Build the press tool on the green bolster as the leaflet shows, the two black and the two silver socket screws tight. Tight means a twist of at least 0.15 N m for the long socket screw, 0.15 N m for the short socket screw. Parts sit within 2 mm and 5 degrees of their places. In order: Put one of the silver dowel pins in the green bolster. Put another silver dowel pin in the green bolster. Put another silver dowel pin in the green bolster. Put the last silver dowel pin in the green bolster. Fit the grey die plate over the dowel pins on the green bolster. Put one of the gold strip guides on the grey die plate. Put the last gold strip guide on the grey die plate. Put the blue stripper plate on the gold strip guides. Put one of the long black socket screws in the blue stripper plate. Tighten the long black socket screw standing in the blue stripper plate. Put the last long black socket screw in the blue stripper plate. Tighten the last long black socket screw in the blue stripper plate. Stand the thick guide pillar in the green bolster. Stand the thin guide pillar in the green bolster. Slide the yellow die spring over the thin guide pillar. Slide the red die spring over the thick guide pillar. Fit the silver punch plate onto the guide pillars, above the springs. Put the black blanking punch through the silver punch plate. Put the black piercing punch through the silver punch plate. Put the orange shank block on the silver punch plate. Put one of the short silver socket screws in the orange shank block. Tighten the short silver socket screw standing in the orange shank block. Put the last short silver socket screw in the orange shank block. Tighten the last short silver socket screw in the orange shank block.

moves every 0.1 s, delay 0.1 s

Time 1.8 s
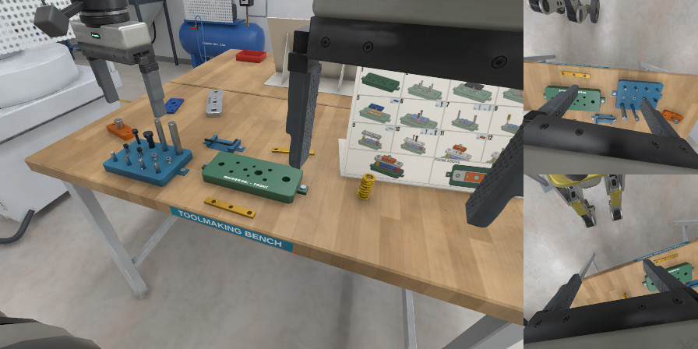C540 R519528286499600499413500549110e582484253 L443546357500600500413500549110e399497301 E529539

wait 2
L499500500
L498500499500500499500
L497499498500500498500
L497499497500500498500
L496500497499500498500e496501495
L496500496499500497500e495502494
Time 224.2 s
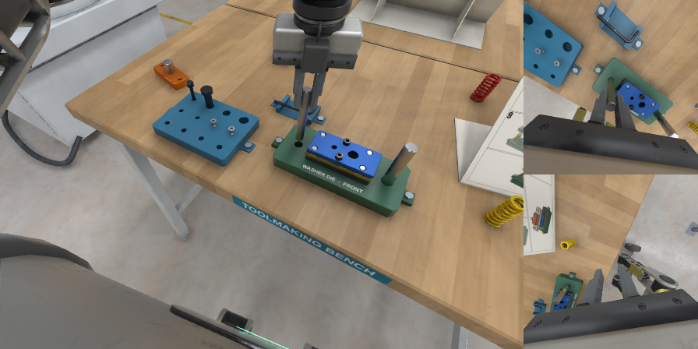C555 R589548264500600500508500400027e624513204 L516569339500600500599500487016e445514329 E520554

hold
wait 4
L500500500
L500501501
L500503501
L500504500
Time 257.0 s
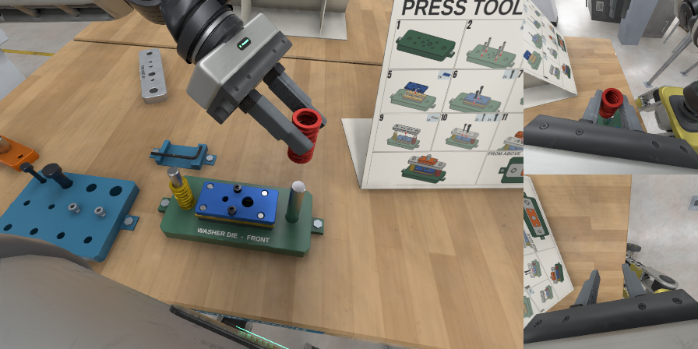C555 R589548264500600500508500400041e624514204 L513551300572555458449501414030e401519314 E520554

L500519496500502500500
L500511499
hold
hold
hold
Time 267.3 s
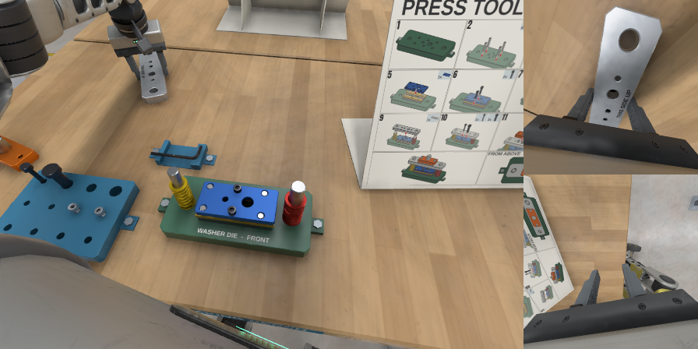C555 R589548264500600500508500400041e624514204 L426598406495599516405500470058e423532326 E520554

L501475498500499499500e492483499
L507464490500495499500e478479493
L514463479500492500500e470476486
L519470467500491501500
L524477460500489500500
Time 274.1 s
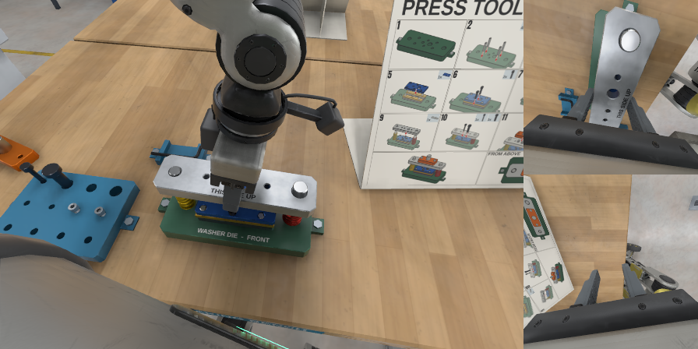C555 R589548264500600500508500400041e624514204 L489576302483599503484501401058e455464297 E520554

hold
hold
hold
hold
L501500500
L501502500
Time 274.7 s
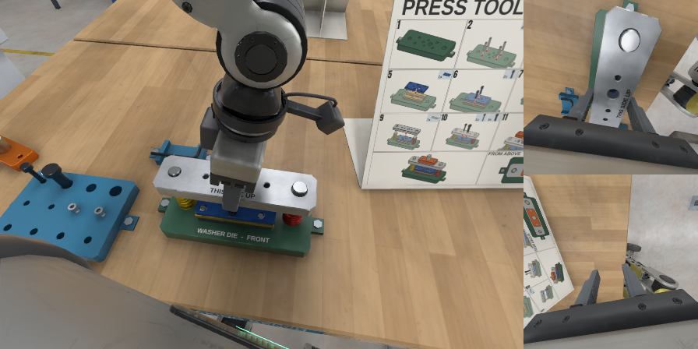C555 R589548264500600500508500400041e624514204 L489575302482598503484500401058e455463297 E520554

L500502500
L500501500
L500501500
hold
hold
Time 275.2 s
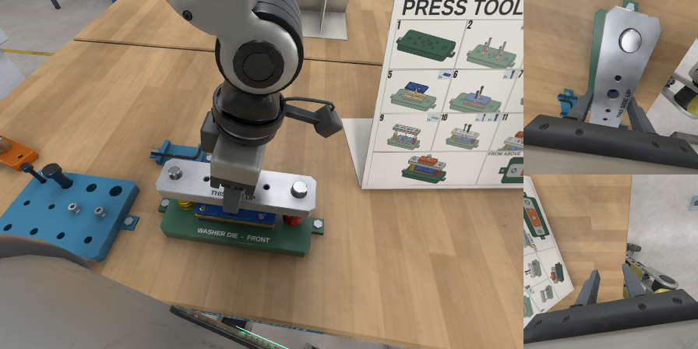C555 R589548264500600500508500400041e624514204 L489576302483598503484500401058e455464297 E520554

L501499500500500501514e507498495
L501500500e507497495
Le503499497
L499500500
hold
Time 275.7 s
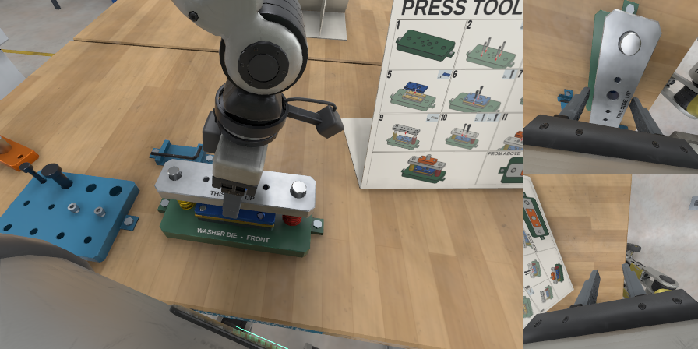C555 R589548264500600500508500400041e624514204 L489576302482598503484500401072e457463296 E520554

hold
hold
L499488499
L499476499
L500472500
L500475500
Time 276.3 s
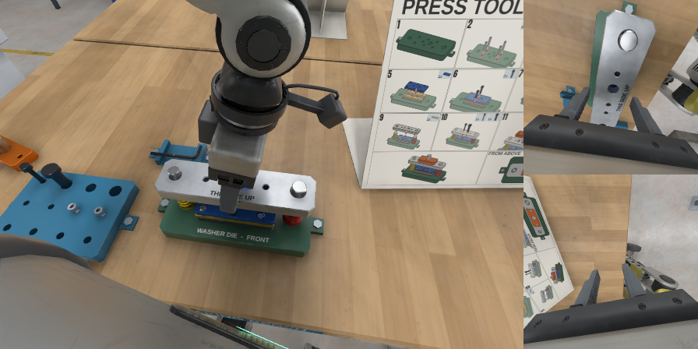C555 R589548264500600500508500400041e624514204 L489569302482598503484500401072e450461293 E520554

L500485500
L500495500
hold
hold
B499500500
B491500500
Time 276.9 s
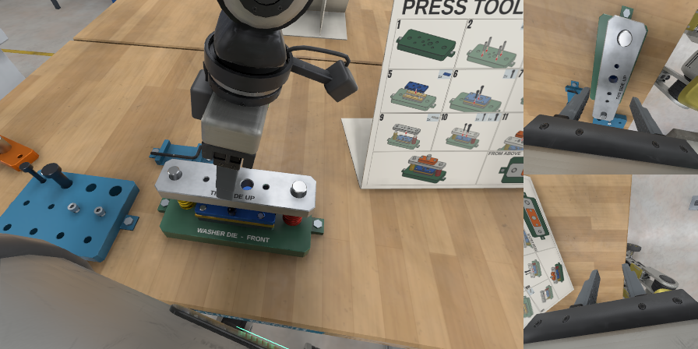C555 R589548264500600500508500400041e624514204 L489564302482598503484500401072e447460292 E520554

B477500500
B468500500
B470500500
B483500500
B496500507
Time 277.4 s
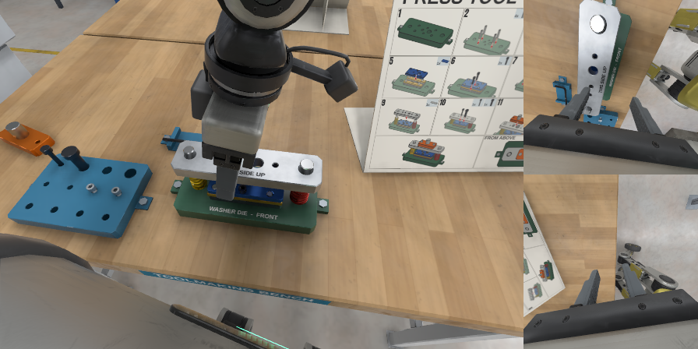C554 R589548264500600500508500400041e624514205 L489564302482598503484500401072e447460293 E520554

B502500520
B502500537
R499499500 B501500551
L499500500 B500500561
B500500566
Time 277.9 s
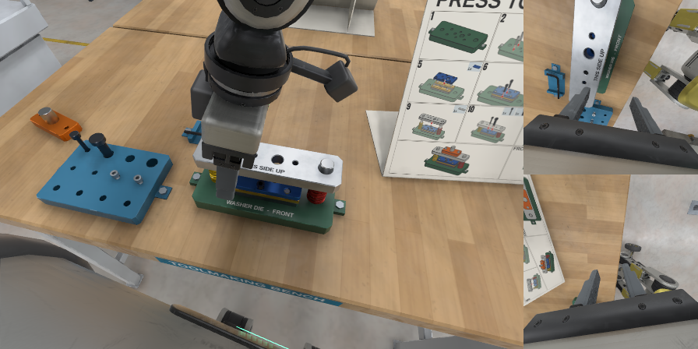C555 R589548264500600500508500400041e624514204 L489564302482598503484500401072e447460292 E520554

L499500500 B500500567
R499500500 B500500564
B500500556
R500500500 B500500544
B500500529
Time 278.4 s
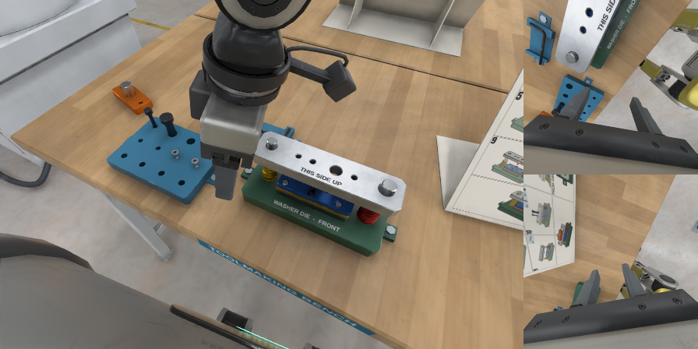C555 R589548264500600500508500400041e624513204 L488564302482598503484500401072e447460292 E520554

R501500499 L501500500 B500500512
hold
hold
hold
R500500500 L500500500
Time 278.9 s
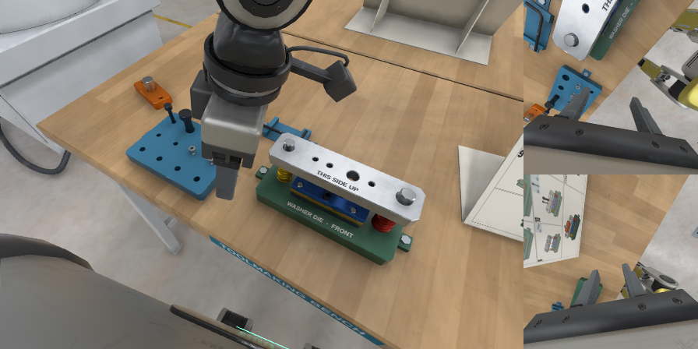C555 R589548264500600500508500400041e624514204 L488564302482598503484500401072e447460292 E520554

hold
hold
L493502511500500499491
L486504524500500498476e475512518
L479506535499500497500e462520525
L475507542499500496492e454527526
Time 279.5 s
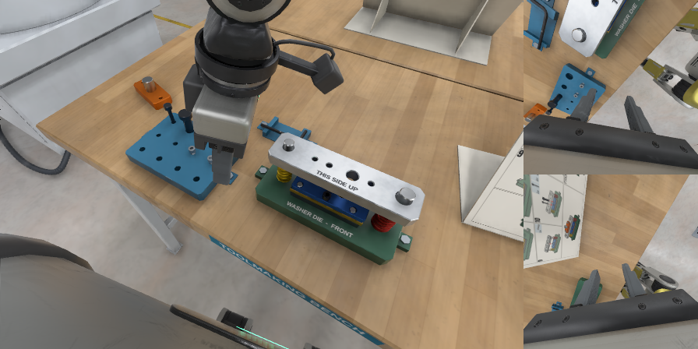C555 R589548264500600500508500400041e624514204 L486565307483599503484500401048e442462296 E520554

L474508545500500495500e447536525
L473508546500500495500e448541521
L472508547500500495500e454541514
L472509546500500495500e459542510
L473511545500500496500e466544509
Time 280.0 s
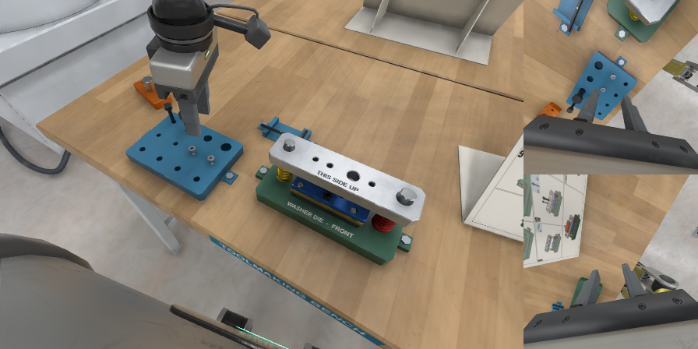C555 R589548264500600500508500400041e624514204 L472569331493600501484500401040e416481307 E520554

L475515541500500496500e474542507
L483521528500500497500e483535506
L492525514500500498500e491530507
L498522505e494523505
L500516501e496517503
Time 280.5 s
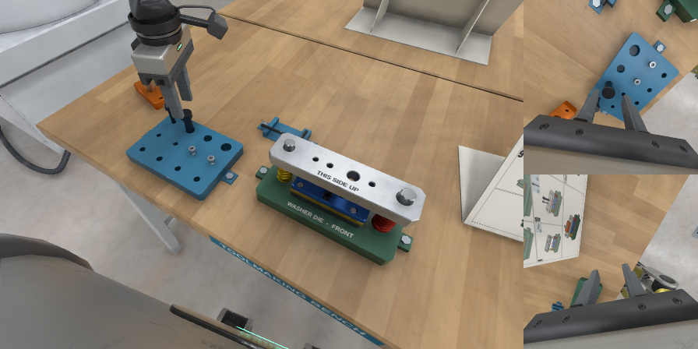C555 R589548264500600500508500400041e624514204 L461579348500600499484499401040e403502311 E520554

L501509500e498511502
L501504500e498507501
hold
hold
L500500500
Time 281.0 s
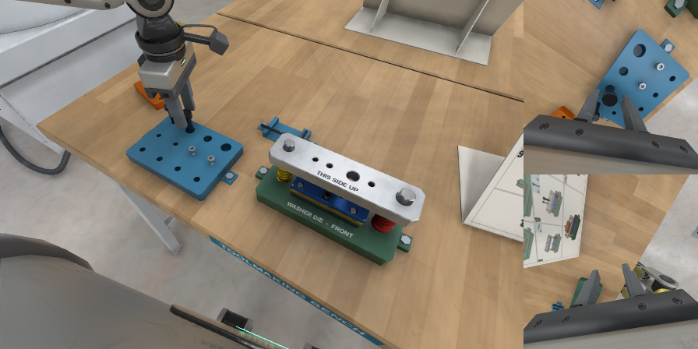C555 R589548264500600500508500400041e624514204 L461584348500600500484500401040e402508313 E520554

hold
L500500500500500500460
hold
L500500501e499503500
Le498505500
hold
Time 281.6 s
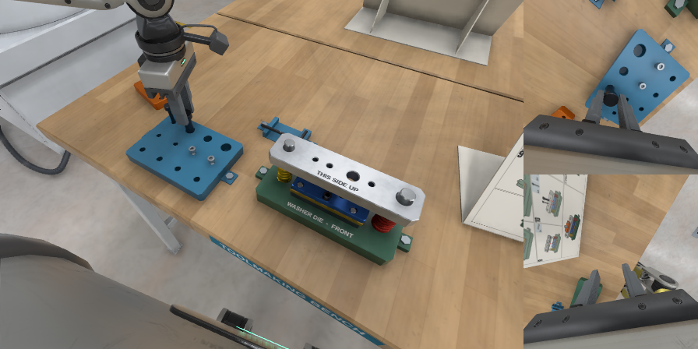C555 R589548264500600500508500400041e624514204 L461584349500600500484500401025e402509313 E520554

hold
hold
L500488500e497502498
L501473500e495500496
L504459497e498492496
